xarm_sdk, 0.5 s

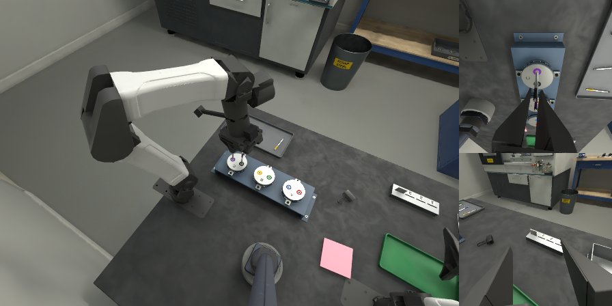R 283 -369 128, 80 53 -27, 58 -81 14, 75. L 221 212 116, -6 -24 -97, 98 -21 -1, 14. Camera -99 36 633, 48 28 -83, 51 -86 0
right.set_servo_cartesian([283.4, -368.5, 127.7, 153.0, -72.3, 61.5])
right.set_gripper_position(850)
left.set_servo_cartesian([220.5, 211.5, 116.2, -179.3, 14.5, 77.8])
left.set_gripper_position(156)

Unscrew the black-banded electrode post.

right.set_servo_cartesian([283.3, -368.7, 127.7, 153.0, -72.3, 61.5])
left.set_servo_cartesian([219.9, 210.7, 116.6, -179.5, 15.1, 39.7])
left.set_gripper_position(43)
